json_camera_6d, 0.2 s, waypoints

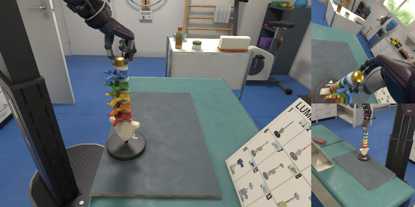R -96 -121 540, -2 85 53, 85 -26 46, 21, tips 14 20 104, 22 57 106, 4 50 105, -9 36 47, -18 35 43. Base. Camera 525, 2 -85 -53
{"arm": {"position": [-0.096, -0.121, 0.540], "rotation": [-0.534, -0.455, 0.712, 0.845, -0.264, 0.465], "gripper": 0.021, "thumb": [0.014, 0.020, 0.104], "index": [0.022, 0.057, 0.106], "middle": [0.004, 0.050, 0.105], "ring": [-0.009, 0.036, 0.047], "little": [-0.018, 0.035, 0.043]}, "base": [0.000, 0.000, 0.000]}

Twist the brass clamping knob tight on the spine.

{"arm": {"position": [-0.096, -0.121, 0.540], "rotation": [-0.537, -0.454, 0.711, 0.844, -0.265, 0.467], "gripper": 0.034, "thumb": [0.013, 0.011, 0.104], "index": [0.023, 0.066, 0.106], "middle": [0.004, 0.061, 0.105], "ring": [-0.009, 0.036, 0.048], "little": [-0.018, 0.034, 0.043]}, "base": [0.000, 0.000, 0.000]}
